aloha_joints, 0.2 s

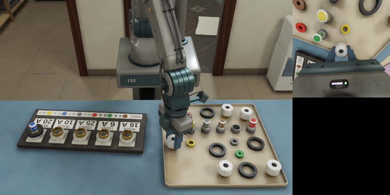R joints 4 33 17 108 -15 41 -97, 543 73 38, 1 -1 -100, 88 48 0, 35. Torso joints 472. Base. Camera 1145 -11 710, -77 0 -64, 1 100 -1
[0.077, 0.575, 0.296, 1.887, -0.257, 0.711, -1.698, 0.32, 0.472, 0.000, 0.000, 0.000]

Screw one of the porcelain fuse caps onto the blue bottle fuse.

[0.091, 0.539, 0.311, 1.878, -0.242, 0.754, -1.712, 0.22, 0.472, 0.000, 0.000, 0.000]
